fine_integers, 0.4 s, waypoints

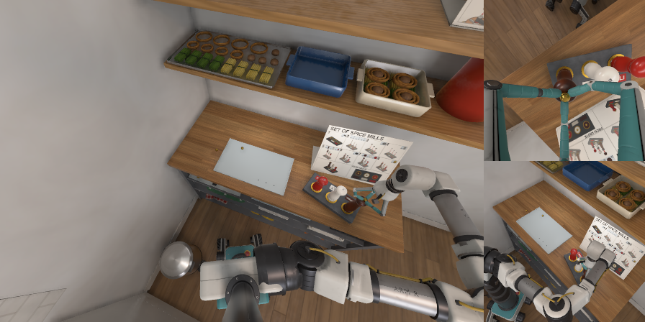R 248 -617 169, 0 0 -100, 100 2 0, 14, tips 0 -12 168, 13 7 168, -12 7 168. Base. Camera 65 -19 1010, 48 -4 -87, -10 -100 -1
24776,-61663,16877,-21978,-22402,8,1398,0,-1230,16776,1253,698,16761,-1162,693,16781,0,0,0

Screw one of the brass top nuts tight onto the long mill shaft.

24768,-61699,16888,-11297,-29315,38,1984,0,-1575,16799,1525,820,16780,-1414,790,16802,6,1,0
